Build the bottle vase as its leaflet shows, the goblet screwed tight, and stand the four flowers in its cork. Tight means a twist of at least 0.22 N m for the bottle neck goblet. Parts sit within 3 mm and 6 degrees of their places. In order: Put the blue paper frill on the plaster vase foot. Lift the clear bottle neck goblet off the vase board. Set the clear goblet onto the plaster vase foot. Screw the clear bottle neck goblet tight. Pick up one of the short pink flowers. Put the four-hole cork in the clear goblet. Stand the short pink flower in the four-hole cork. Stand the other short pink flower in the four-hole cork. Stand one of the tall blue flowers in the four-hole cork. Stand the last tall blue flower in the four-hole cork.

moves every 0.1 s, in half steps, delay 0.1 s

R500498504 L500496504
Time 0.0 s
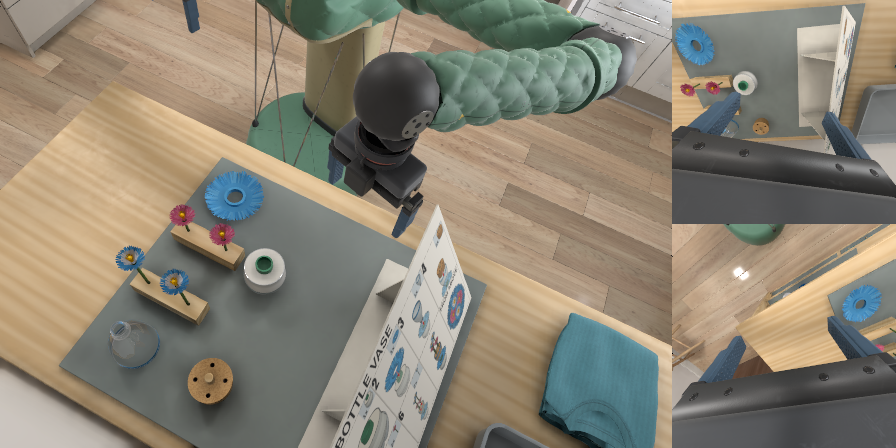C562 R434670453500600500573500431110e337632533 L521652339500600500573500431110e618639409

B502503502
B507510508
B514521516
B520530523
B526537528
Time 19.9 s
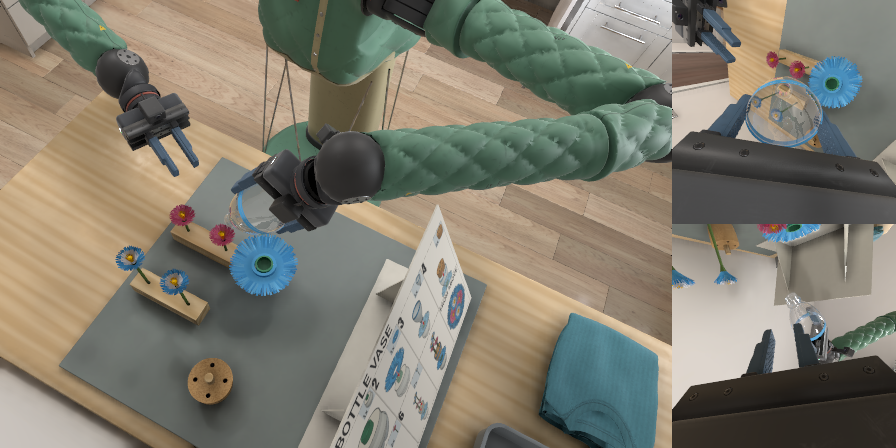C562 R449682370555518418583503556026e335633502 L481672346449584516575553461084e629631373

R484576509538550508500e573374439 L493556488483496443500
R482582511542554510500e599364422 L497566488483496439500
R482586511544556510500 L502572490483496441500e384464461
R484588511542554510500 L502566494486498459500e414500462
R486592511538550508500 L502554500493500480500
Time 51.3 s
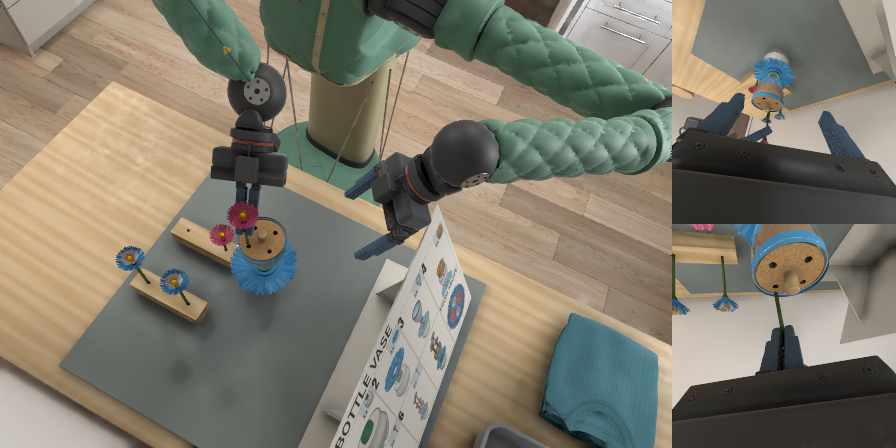C562 R476680340493564424600500491005e403581462 L519675344443582492513500401100e663661396

hold
hold
hold
hold
R498500504498500498500
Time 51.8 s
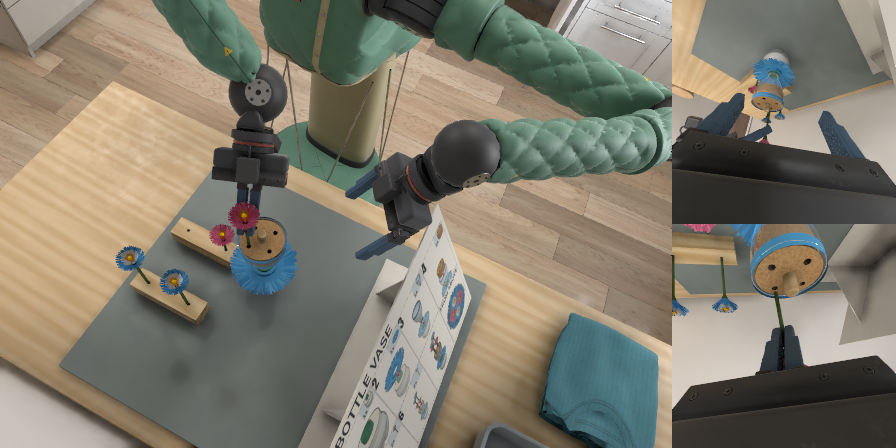C562 R477680340493564424600500492005e403581462 L520675343443582492513500401100e663661396

R500506504496500498500
R500508502
R500508502
R500506502498500500500
R500508504
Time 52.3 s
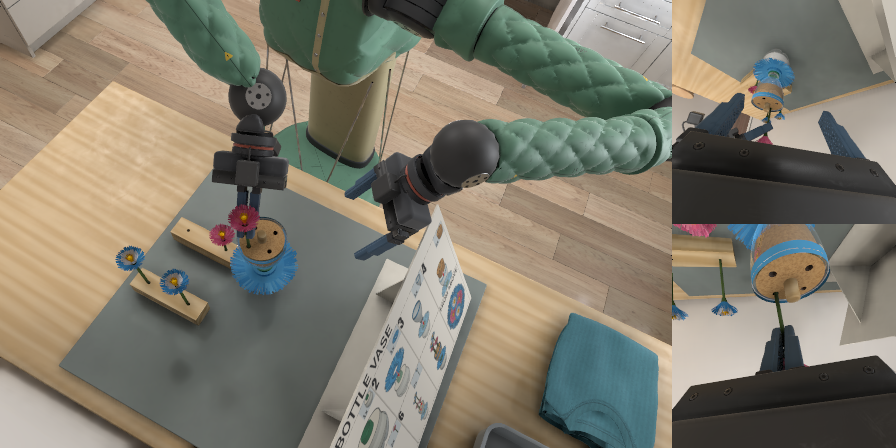C562 R477682340494563422600499492005e402583460 L520675343443582492513500401100e663661396

R498508504
R498508504
R498508502e509510486
R500508502e509510484
R500506504
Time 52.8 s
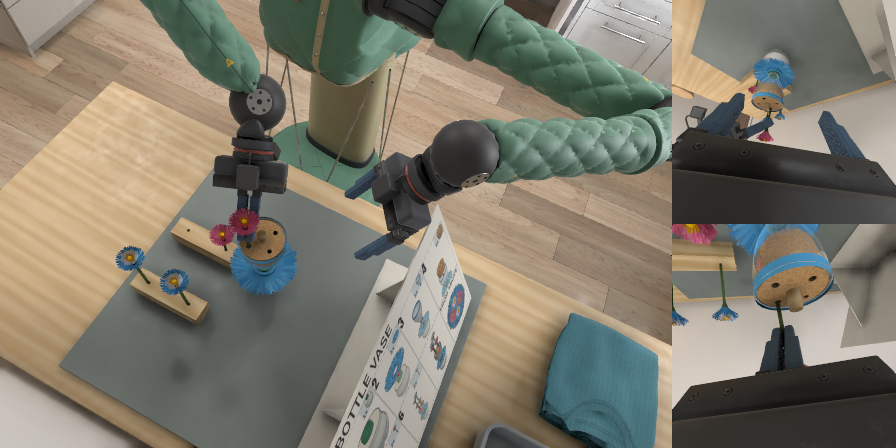C562 R477685340494562422600499492005e402585459 L520675343443582492513500401100e663661396

R500508504
R498508504
R498506504
R500504504
hold
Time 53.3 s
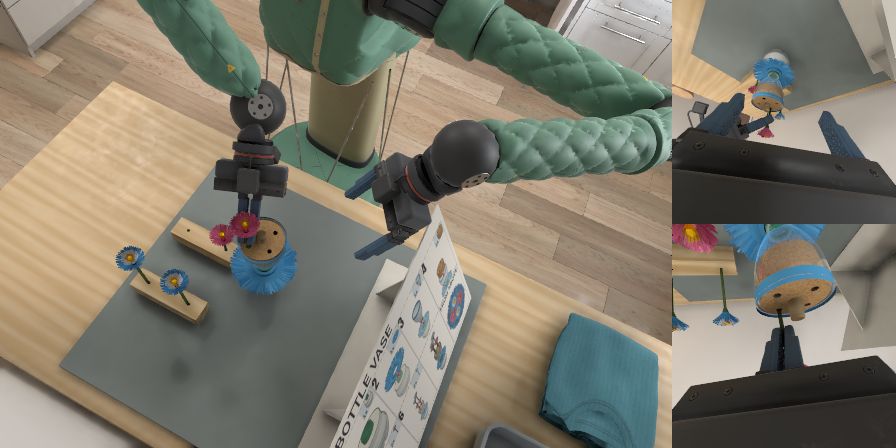C562 R477688340494562422600499492005e401586458 L520675343443582492513500401100e663661396

hold
hold
R498496502500500500510
R498496502500500500509
hold
hold
